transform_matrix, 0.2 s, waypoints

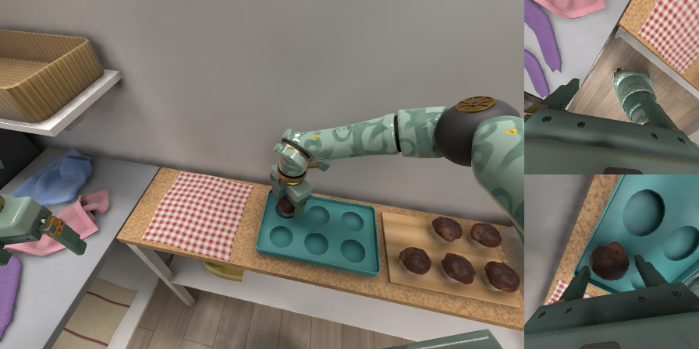R 487 -135 47, 0 0 -100, -91 -41 0, 80. L 342 330 225, 0 0 -100, 0 -100 0, 110. Base. Head -8 50. Camera 125 -11 623, 64 -9 -77, -15 -99 0
right matrix: 0.412 -0.911 0.000 0.487 -0.911 -0.412 0.001 -0.135 0.000 0.000 -1.000 0.047; gripper: 0.080
left matrix: 1.000 0.001 0.000 0.342 0.001 -1.000 0.000 0.330 0.000 0.000 -1.000 0.225; gripper: 0.110
base: 0.000 0.000 0.000
head: -0.146 0.872

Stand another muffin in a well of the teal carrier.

right matrix: 0.411 -0.911 0.000 0.485 -0.911 -0.411 0.001 -0.137 0.000 -0.001 -1.000 0.074
